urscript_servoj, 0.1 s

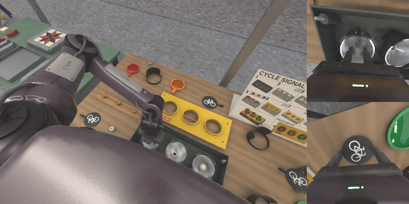R joints 65 53 -111 40 -50 19 6, 461 -568 12, 0 0 -100, -99 16 0, 99. L joints 76 37 -120 119 -60 -28 -13, 287 134 68, 0 1 -100, 0 -100 -1, 30. Torso joints 850. Base. Camera 116 31 747, 47 25 -85, 47 -88 0
servoj([1.1320, 0.9213, -1.9386, 0.6970, -0.8685, 0.3326, 0.1079]) # right
rq_move(27) # right
servoj([1.3237, 0.6450, -2.0944, 2.0703, -1.0529, -0.4894, -0.2241]) # left
rq_move(185) # left
set_torso([0.850])
set_base([0.000, 0.000, 0.0000])

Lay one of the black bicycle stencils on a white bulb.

servoj([1.1280, 0.9160, -1.9395, 0.6883, -0.8660, 0.3374, 0.1081]) # right
rq_move(40) # right
servoj([1.3127, 0.6406, -2.0982, 2.0546, -1.0408, -0.4941, -0.2360]) # left
rq_move(203) # left
set_base([0.000, 0.000, -0.0003])
